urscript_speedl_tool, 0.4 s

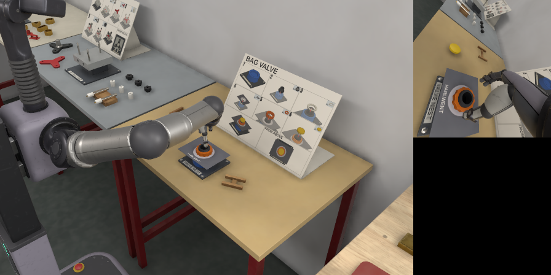R -14 807 1098, 0 100 0, -13 0 99, 69, tips 12 -2 104, 21 80 106, 6 80 105, -9 34 55. Base. Camera 1766, 0 59 81, 100 1 0

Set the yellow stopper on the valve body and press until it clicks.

speedl(in_tool([0.011, 0.009, -0.001, 0.02, 0.01, -0.33]), a=5)
rq_move(46)
set_thumb([0.000, 0.003, 0.000])
set_index([-0.002, -0.003, 0.000])
set_middle([0.000, -0.005, 0.000])
set_ring([0.000, 0.000, 0.000])
set_base([0.000, 0.000, 0.000])
